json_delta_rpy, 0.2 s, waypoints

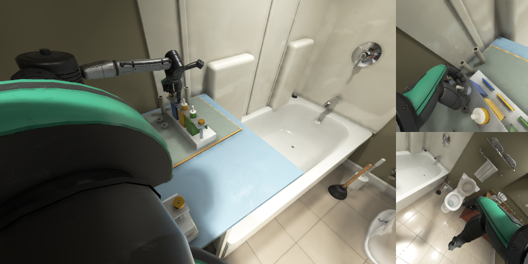R 423 -420 512, 0 0 -100, 100 0 0, 96, tips 15 -12 123, 21 106 124, 4 106 125, -13 107 122, -28 104 102. L 415 640 157, 0 -1 -100, -30 -95 1, 38, tips 15 -21 124, 24 -74 125, 6 -74 125, -10 -40 65, -21 -39 59. Base. Head 50 42. Camera 68 63 555, 46 57 -69, 76 -65 -3

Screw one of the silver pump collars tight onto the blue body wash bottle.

{"right": {"position": {"x": 0.4, "y": -0.3, "z": 0.2}, "rotation": {"roll": 0.0, "pitch": -0.1, "yaw": 0.0}}, "left": {"position": {"x": 0.3, "y": -0.7, "z": -0.4}, "rotation": {"roll": 0.4, "pitch": 0.3, "yaw": 22.0}, "grip": 0.45, "thumb": {"thumb_x": -0.1, "thumb_y": 3.2, "thumb_z": -0.1}, "index": {"index_x": 0.3, "index_y": -2.7, "index_z": 0.0}, "middle": {"middle_x": 0.1, "middle_y": -2.3, "middle_z": 0.0}, "ring": {"ring_x": 0.7, "ring_y": 0.0, "ring_z": 0.8}, "little": {"little_x": 0.4, "little_y": -0.5, "little_z": -0.1}}, "base": {"forward": -0.1, "left": -0.1, "turn_left": 0.0}, "head": {"pan": -0.1, "tilt": -0.1}}
